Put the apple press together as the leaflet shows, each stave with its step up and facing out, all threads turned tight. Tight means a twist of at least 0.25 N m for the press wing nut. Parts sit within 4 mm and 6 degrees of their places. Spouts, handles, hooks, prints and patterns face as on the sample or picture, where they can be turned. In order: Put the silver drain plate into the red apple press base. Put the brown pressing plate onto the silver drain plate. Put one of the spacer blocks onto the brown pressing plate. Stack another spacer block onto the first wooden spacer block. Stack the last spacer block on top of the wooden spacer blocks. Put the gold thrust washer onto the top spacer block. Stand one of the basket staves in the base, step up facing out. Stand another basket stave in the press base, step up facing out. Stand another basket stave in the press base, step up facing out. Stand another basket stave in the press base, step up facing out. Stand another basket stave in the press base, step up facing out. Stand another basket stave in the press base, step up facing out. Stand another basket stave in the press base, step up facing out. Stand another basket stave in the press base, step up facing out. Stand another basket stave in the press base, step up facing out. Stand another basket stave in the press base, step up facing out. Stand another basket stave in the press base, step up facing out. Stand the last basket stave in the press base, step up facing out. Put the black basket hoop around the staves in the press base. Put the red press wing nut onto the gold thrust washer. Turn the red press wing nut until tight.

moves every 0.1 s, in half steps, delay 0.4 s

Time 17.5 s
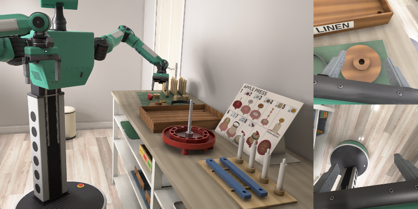C515 R394555522500600500435501424110e302515506 L506604729490568427401501514078e438514790

L497544493
L498528500
L498518501
L498508501
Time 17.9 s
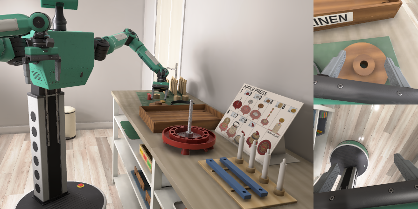C515 R394555522500600500435501424110e302515506 L507620724489568428401500515078e448520787

hold
hold
L498498500500500500460
L498498500500500500460
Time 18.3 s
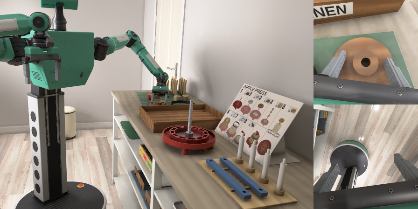C515 R394555522500600500435501424110e302515506 L507625724489568428401500515078e450522787

L498498500500500500460e498506501
L498498501500500500460
L498498501500500500490
L498498501500500500490
L498498500500500500490
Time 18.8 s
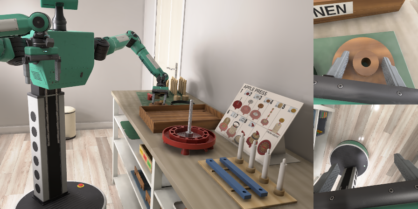C515 R394555522500600500435501424110e302515506 L507625724489568428401500515046e450523787

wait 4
L498482500
L499466498
L501446486
L504434466
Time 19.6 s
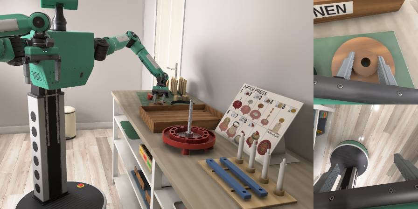C515 R394555522500600500435501424110e302515506 L507625724489568428401500515044e450523787

L512438431
L519448400
L525454383
L527454377
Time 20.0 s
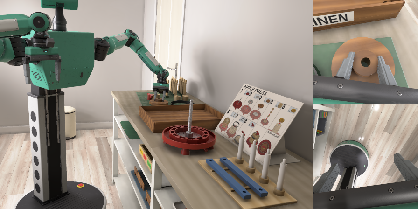C515 R394555522500600500435500424110e302515506 L507618722489569428401500515044e448521788

L525454376
L525454376
L525452376
L525454376498500500500
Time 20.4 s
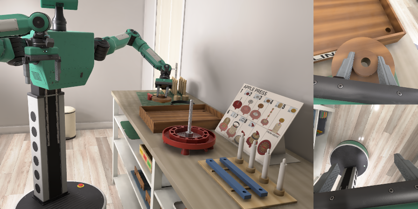C515 R394555522500600500435500424110e302515506 L513606697488569428401499516044e455520784

L527454375
L527454375
L525452376
L525452376
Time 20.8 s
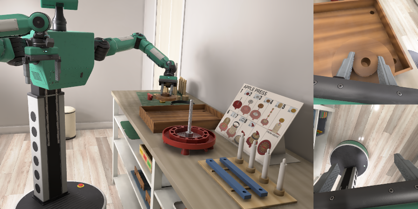C515 R394555522500600500435501424110e302515506 L518598674488569428401500516044e465525779

L527452377e577552415
L527452377e576540405
L525452376498500500500
L525454376
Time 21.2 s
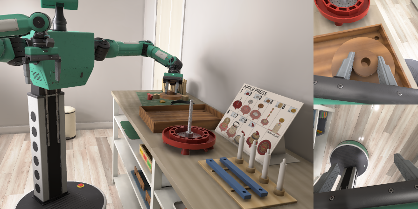C515 R394555522500600500435501424110e302515506 L524588644489569428401500516044e485540764

L525454376
L524454378
L522458388
L521462402
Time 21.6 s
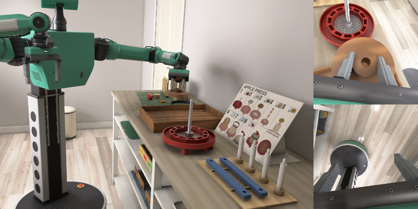C515 R394555522500600500435501424110e302515506 L530579618488568428401499516044e499547743

L514472431
L508482459
L503492486
hold
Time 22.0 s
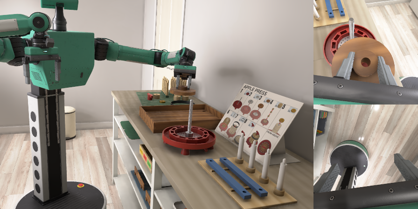C515 R394556522500600500435501424110e302515506 L536571594488568428401500516044e508549719

L499498504
hold
hold
hold
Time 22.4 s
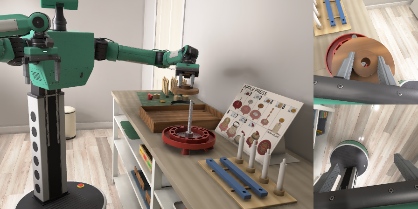C515 R393555522500600500435501424110e302515507 L537569588489568428401500515044e510548713

hold
L499498504
hold
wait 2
L501496488
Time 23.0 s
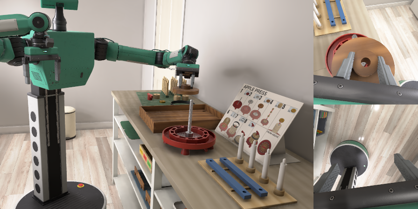C515 R394555522500600500435501424110e302515507 L537569588489568428401500515044e510549713

L505498470e506496464
L512500441500498502500e509496434
L519500418e508498412
L518502416
L514504429
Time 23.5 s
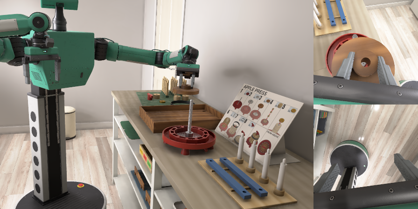C515 R394555522500600500435501424110e302515507 L537569586489568428401500515044e510548710

L510508459
L503516486
L500522502
L499526504500500500500
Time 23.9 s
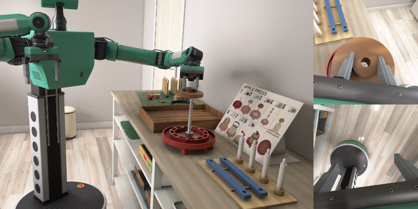C515 R394556522500600500435501424110e302515506 L541570570488568428401499515044e511548693

L500538502
L500556500
L500568500
L500572502
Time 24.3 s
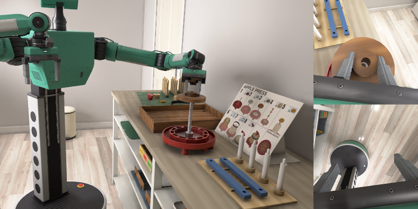C515 R393555522501600500435501424110e302515507 L542574567489568428401499514044e511549691

L497574503
L498574501
L500574502
L500570502
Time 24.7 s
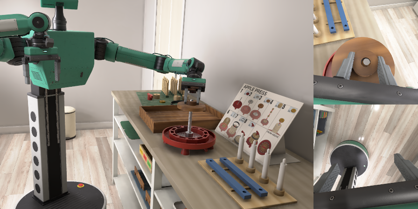C515 R393556522501600500435501424110e302515507 L542585566489568428401499515044e510554691

L500560502
L500544502
L500528502
L500516502
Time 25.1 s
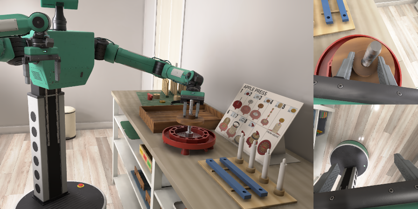C515 R393555522501600500435501424110e302515507 L542601566488568428401499515044e508562690

L500506502
hold
hold
L500500502500500500534
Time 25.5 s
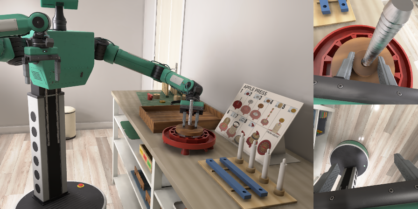C515 R393555522501600500435501424110e302515507 L542612567488568428401499515044e507567689

hold
hold
hold
hold
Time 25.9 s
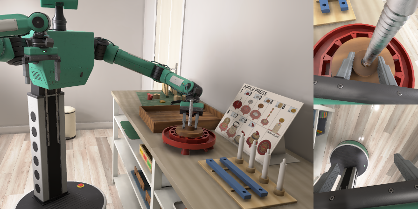C515 R393555522501600500435501424110e302515507 L542613567489568428401499515049e507567689

hold
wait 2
L499488512
L500476527
L503454550
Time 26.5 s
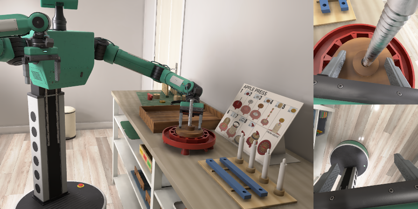C515 R393555522501600500435501424110e302515507 L542613567489568428401499515078e507567689

L503442575500500500490
L495454600500498500500
L485478616
L476496628500498500500e484480620
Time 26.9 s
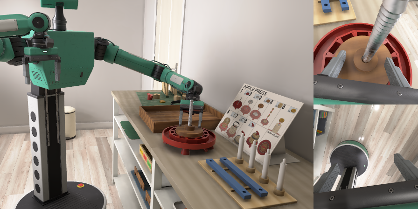C515 R394556522500600501435501424110e302515506 L543609572489568428401499515078e507565695

L473504633500498500500
L472506635500496500500
L471506635
L471506635500498502500
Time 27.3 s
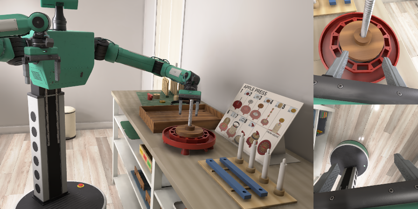C515 R393555522501600500435501424110e302515507 L541602591490568428401499513068e507562712

L472508635500498502500
L472508635500496500500
L472506635
L471506635500498500500
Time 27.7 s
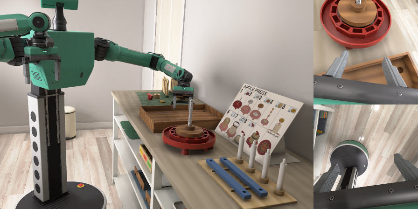C515 R394555522501600500435501424110e302515507 L536604619492568428401500511068e500556739

L472508635500498500500
L473508633500496500500
L473506633e435426549
L471506633500498500500e432438544
